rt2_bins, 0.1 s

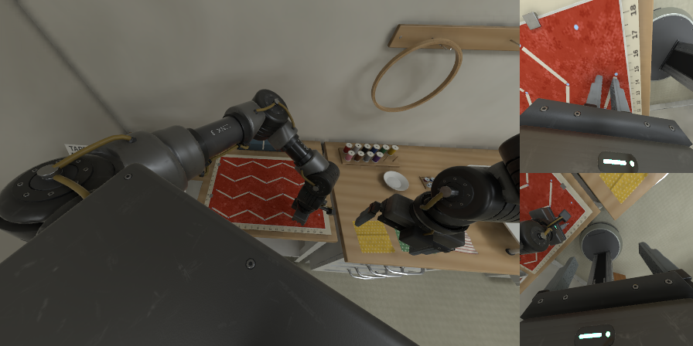R 354 -155 1108, 0 0 -100, 0 -100 0, 110. L 408 31 826, 2 1 -100, -100 -2 -2, 16. Base. Head 32 56. Camera 110 37 1520, 47 30 -83, 53 -85 0

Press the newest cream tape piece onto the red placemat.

0 128 128 128 128 128 128 0 131 132 136 127 129 134 217 128 128 128 128 128
